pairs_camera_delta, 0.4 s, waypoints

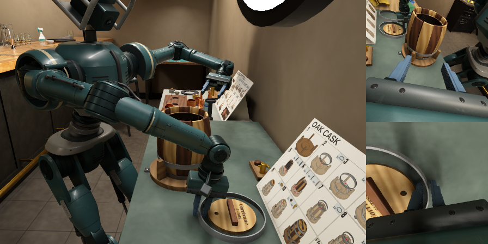R 50 263 751, -18 92 36, -98 -17 -6, 18. L 124 -126 1127, -44 66 -61, -89 -26 36, 66. Base. Camera 531, 4 -93 -36

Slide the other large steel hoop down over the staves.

R: position x=+0 y=+0 z=+0 rotation rx=+0.0 ry=+0.0 rz=-0.1 grip=-18 | L: position x=+0 y=+0 z=+0 | base forward=+0 left=+0 turn_left=+0.0
